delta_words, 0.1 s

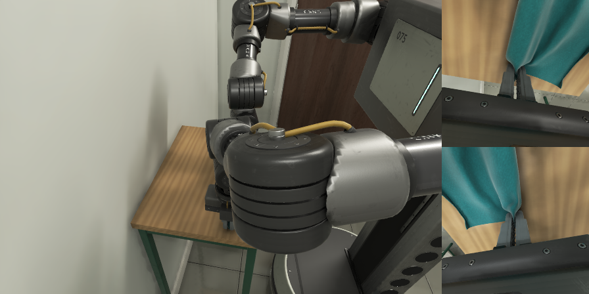R 61 576 560, 0 100 0, -98 0 20, 4. L 21 575 383, 0 100 1, 98 0 -20, 6. Base. Camera 589, 0 63 77, 100 0 0

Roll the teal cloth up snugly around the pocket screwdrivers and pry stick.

R away 1 tipaway 0 open 1 L down 1 near 1 tipaway 0 open 1 B500500500
